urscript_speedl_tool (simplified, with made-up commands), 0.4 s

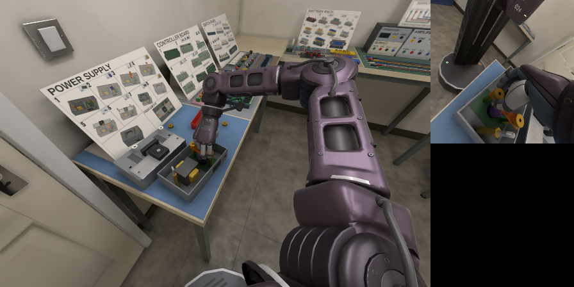R -17 398 349, 0 100 0, -33 0 -94, 25, tips 13 20 104, 20 58 105, 6 58 105, -8 34 55, -18 33 50. Base. Head -31 46. Camera 482, 0 72 70, 100 0 0

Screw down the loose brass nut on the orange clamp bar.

speedl(in_tool([0.000, 0.000, 0.000, -0.01, 0.00, 0.03]), a=5)
rq_move(242)
set_thumb([-0.001, 0.009, 0.000])
set_index([-0.002, -0.016, 0.000])
set_middle([0.000, -0.017, 0.000])
set_ring([0.000, 0.000, 0.000])
set_little([0.000, 0.000, 0.000])
set_base([0.000, 0.000, 0.000])
set_head([0.00, 0.00])
